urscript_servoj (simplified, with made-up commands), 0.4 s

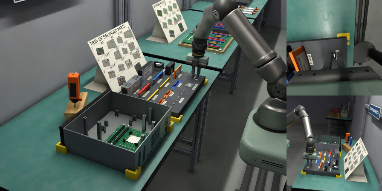R joints 13 46 -36 97 34 48 27, 467 -339 56, 0 0 -100, -100 2 0, 15. Torso joints 501. Base. Camera 92 1221 800, 35 -80 -49, -91 -42 3
servoj([0.2314, 0.7982, -0.6204, 1.6951, 0.5906, 0.8439, 0.4771])
rq_move(220)
set_torso([0.501])
set_base([0.000, 0.000, 0.0000])

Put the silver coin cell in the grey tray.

servoj([0.2016, 0.7084, -0.6686, 1.6972, 0.5298, 0.9246, 0.5087])
rq_move(142)
